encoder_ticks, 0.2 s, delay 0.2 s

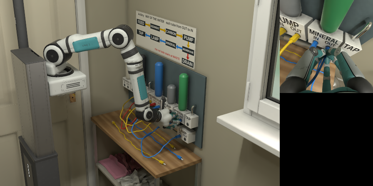R joints 47 67 103 121 59 -44, 589 -303 1007, 89 11 -43, -15 -84 -53, 6, tips 0 -10 145, 8 -2 144, 6 9 146, -6 11 145, -11 -5 145. Torso joints 935. Base. Camera -577 -1835 1956, 48 79 -38, 85 -52 -1
2586,2805,3222,3422,2714,1545,6,0,-10,145,8,-2,144,6,9,146,-6,11,145,-11,-5,145,935,0,0,2048

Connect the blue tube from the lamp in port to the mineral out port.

2570,2811,3199,3430,2705,1557,33,0,18,122,-27,9,109,-17,-24,108,16,-22,109,26,10,109,935,0,0,2048
